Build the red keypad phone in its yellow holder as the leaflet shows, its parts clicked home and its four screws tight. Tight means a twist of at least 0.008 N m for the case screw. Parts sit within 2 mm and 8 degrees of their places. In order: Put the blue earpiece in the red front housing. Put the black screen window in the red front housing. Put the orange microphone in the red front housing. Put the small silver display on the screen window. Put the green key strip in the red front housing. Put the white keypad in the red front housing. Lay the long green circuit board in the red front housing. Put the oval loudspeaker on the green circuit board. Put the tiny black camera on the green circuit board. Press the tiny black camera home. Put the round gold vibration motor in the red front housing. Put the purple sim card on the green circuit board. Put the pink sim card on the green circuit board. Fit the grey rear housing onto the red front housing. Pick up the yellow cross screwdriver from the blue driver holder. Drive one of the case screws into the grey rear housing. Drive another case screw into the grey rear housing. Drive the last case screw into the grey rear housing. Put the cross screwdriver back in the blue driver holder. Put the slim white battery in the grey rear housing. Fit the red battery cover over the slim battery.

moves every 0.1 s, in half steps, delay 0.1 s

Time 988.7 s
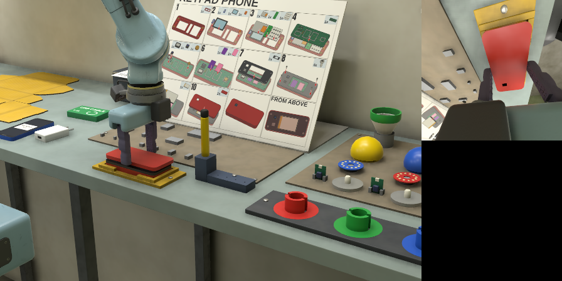C520 R467600512501600500441501419055e423480502

R500508498
hold
hold
hold
R500500500500500500505
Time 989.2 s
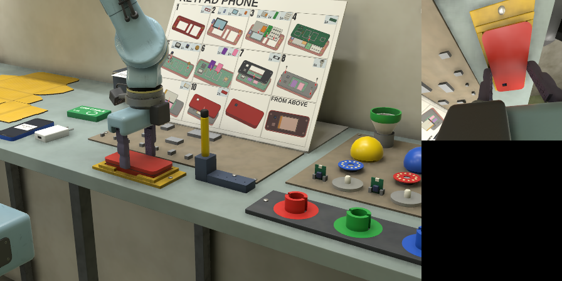C520 R466601511501600500441501419055e424481502

hold
hold
hold
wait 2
R502500502
R502498504
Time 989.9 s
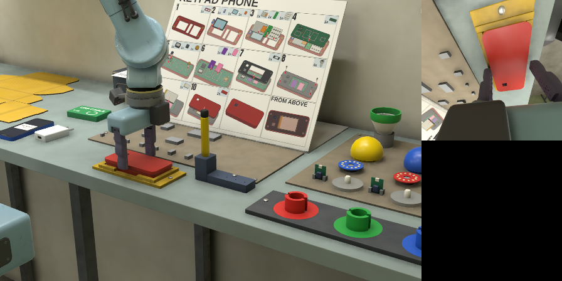C520 R466601511501600500441501419060e424481502

R502490502
R498484498
R492490488
R485500480
R490502486
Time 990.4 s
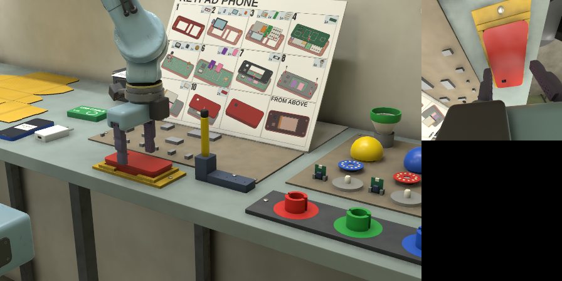C520 R466599510501600500441501419060e423479501

hold
R500500500
R500502500500500500470
hold
R500500500
